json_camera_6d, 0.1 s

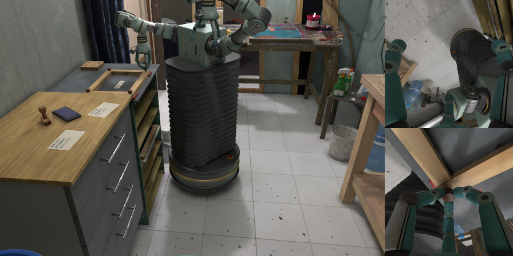R -286 -373 1879, 3 86 51, -39 -46 80, 15, tips 0 -16 145, 14 8 145, -12 7 145. L 79 -433 1498, 2 86 51, -99 -6 14, 142, tips 0 82 147, 71 -41 147, -71 -41 147. Base. Camera 1599, -2 -86 -51
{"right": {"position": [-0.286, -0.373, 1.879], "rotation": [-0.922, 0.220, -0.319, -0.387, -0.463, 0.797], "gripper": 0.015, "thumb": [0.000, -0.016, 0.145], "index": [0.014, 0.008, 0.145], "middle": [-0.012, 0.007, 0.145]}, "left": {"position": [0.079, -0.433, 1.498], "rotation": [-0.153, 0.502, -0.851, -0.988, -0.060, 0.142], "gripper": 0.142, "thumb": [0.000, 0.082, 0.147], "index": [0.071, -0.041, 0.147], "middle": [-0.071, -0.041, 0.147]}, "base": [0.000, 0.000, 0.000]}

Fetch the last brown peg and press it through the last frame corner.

{"right": {"position": [-0.286, -0.361, 1.887], "rotation": [-0.922, 0.220, -0.319, -0.386, -0.465, 0.797], "gripper": 0.001, "thumb": [0.000, 0.004, 0.134], "index": [-0.010, -0.007, 0.128], "middle": [0.010, -0.008, 0.129]}, "left": {"position": [0.078, -0.433, 1.498], "rotation": [-0.153, 0.502, -0.851, -0.988, -0.059, 0.143], "gripper": 0.142, "thumb": [0.000, 0.082, 0.147], "index": [0.071, -0.041, 0.147], "middle": [-0.071, -0.041, 0.147]}, "base": [0.000, 0.000, 0.000]}
